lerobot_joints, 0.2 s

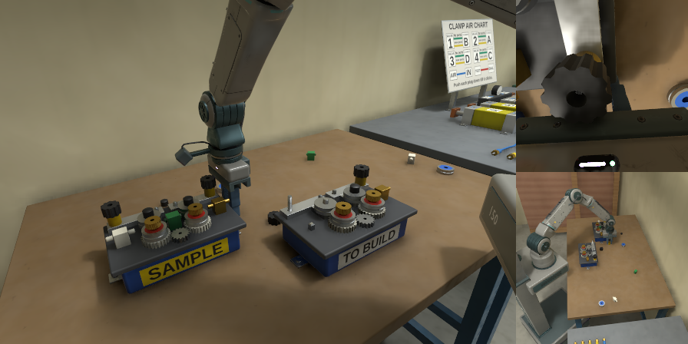R joints -11 59 -29 89 38 42 92, 624 -85 16, 0 0 -100, 79 -61 0, 21. Torso joints 557. Base. Camera 345 397 359, 36 -83 -42, -92 -38 -5
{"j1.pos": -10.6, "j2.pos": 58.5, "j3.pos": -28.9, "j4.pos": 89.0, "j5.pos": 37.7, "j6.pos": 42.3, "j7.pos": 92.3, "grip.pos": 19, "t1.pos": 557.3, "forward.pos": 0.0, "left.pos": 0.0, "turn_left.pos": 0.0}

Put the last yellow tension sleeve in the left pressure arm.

{"j1.pos": -10.8, "j2.pos": 57.8, "j3.pos": -29.1, "j4.pos": 89.4, "j5.pos": 37.4, "j6.pos": 42.6, "j7.pos": 92.2, "grip.pos": 0, "t1.pos": 557.5, "forward.pos": 0.1, "left.pos": 0.0, "turn_left.pos": 0.0}
